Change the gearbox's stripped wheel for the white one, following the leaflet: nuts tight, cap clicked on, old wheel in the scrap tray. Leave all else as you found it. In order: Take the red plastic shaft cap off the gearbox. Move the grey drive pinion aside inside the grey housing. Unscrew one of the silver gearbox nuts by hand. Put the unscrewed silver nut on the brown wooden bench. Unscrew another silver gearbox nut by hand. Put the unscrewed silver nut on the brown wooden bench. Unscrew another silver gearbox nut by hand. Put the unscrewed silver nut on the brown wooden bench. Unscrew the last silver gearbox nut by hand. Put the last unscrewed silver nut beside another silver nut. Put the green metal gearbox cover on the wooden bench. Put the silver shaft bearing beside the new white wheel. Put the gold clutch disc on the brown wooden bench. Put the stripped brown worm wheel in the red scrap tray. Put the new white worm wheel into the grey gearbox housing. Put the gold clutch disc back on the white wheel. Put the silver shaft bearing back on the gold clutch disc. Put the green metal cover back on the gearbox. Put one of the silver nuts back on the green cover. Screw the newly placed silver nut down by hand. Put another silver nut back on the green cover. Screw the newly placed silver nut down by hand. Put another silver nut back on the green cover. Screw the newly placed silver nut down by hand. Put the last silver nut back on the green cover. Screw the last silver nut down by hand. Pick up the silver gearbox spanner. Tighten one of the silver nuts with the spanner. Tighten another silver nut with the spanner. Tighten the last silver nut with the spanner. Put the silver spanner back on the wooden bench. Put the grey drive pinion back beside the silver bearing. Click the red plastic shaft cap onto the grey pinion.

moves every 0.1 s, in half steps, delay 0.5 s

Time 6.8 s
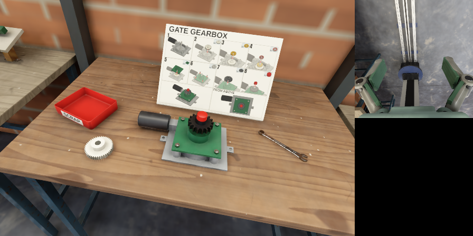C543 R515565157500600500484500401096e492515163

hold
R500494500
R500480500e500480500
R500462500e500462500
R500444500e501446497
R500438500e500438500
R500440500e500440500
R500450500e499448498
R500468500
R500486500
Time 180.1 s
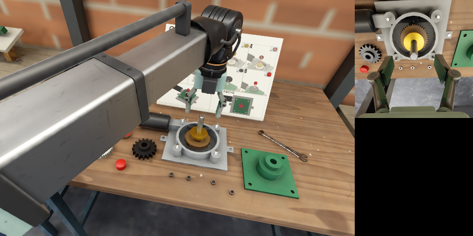C543 R526601354500600500599500485072e511544334

R500524500
R500512500
hold
hold
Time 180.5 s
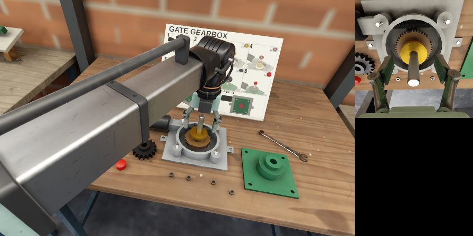C543 R526614354500600500599500485072e511556334

R500500500500500500460
R500500500500500500460
R500500500500500500460
R500500500500500500460
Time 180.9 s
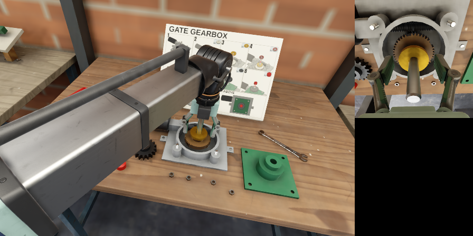C543 R526617354500600500599500485072e511559334

R500498500500500500490
R500488500500500500490
R500472500500500500490
R500440500
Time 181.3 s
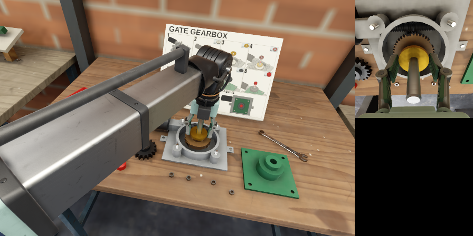C543 R526617354500600500599500485054e511559334

R500412500
R500390500
R496386498
R484410487
R466442472
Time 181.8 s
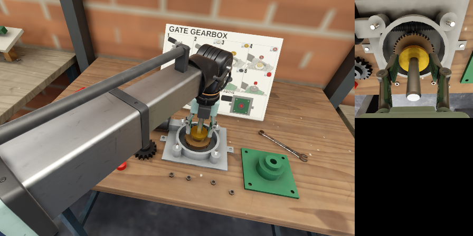C543 R526614354500600500599500485054e511556334

R439480450
R413508431
R397532418
R391550413
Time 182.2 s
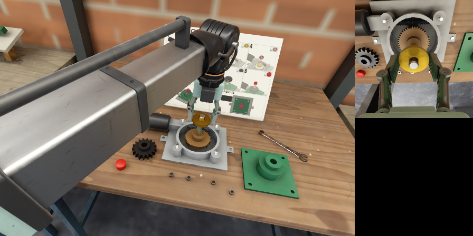C543 R526598354500600500599500485054e510541333

R394566413
R399580417
R409594425
R420604434
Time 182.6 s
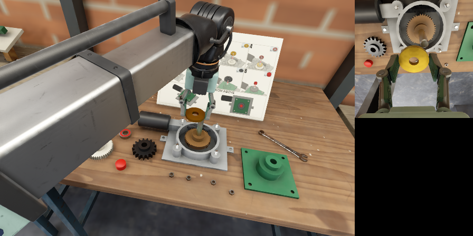C543 R514595344500600500599500485054e499541324

R441608451
R460602467
R479584483
R490562492
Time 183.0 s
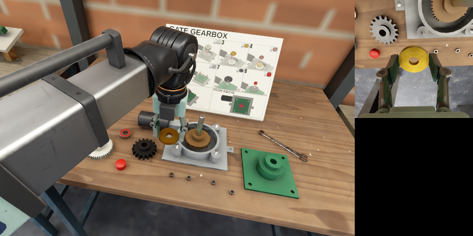C543 R499605332500600500599500485054e483551310

R496540498
R499526498
hold
R500506500
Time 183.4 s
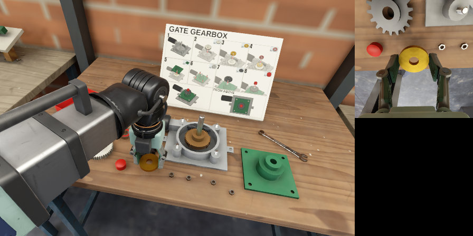C543 R489622325500600500599500485054e476565303

hold
hold
R500502500500500500514
hold
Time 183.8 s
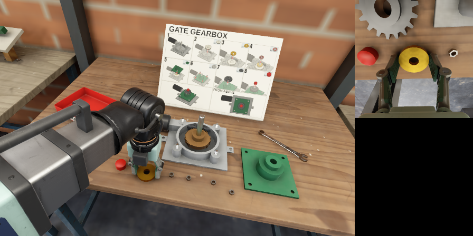C543 R489630324500600500599500485054e475569303

hold
hold
R500490500
R500474500
R501450502500500500490
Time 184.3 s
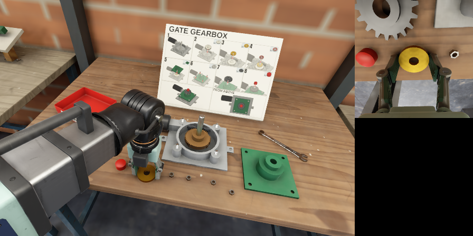C543 R488630324500600500599500485067e475570303

R505428504
R517406515
R537390528
R559386547
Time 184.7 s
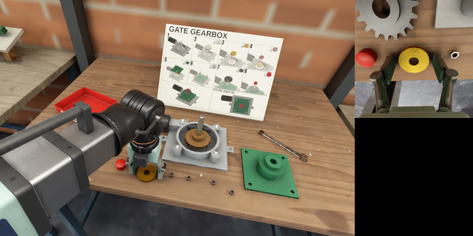C543 R489629324500600500599500485068e475569303

R578392563
R594406576
R605422585
R613440592
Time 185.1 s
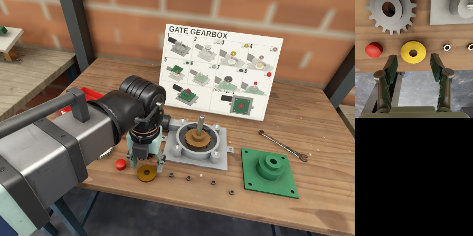C543 R491615326500600500599500485058e477558305

R617456594
R606474587
R588490570
R560500548
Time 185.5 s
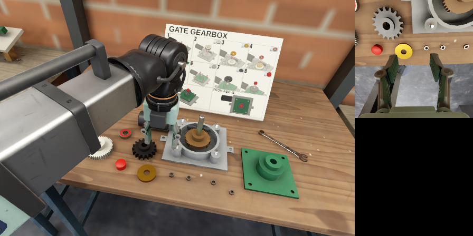C543 R502601335500600500599500485058e490544316

R534504528
hold
hold
hold
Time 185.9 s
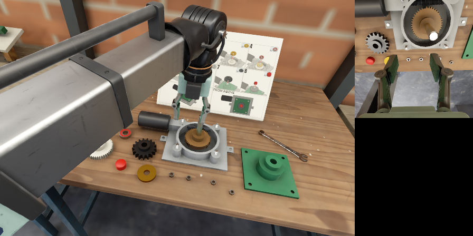C543 R522594350499600500599501485058e507539331

hold
R500542500
R500582500
R500618500
